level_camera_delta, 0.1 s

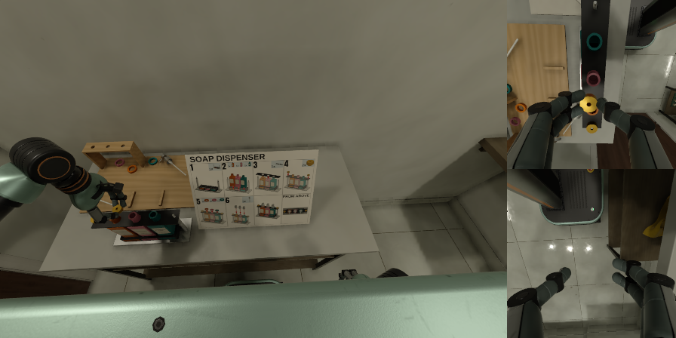R 300 727 21, 0 100 0, -5 0 100, 59, tips 0 -39 145, 12 38 146, -12 38 146. L -394 532 221, 0 100 0, 2 0 -100, 15, tips 0 15 145, 12 -17 146, -12 -17 147. Base. Camera 1545, 0 83 56, 100 0 0

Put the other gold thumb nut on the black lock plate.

R498500500500500500501t500500500i500501500m500501500 L498501500500500500485t500488495i500510497m500511496 B499480500
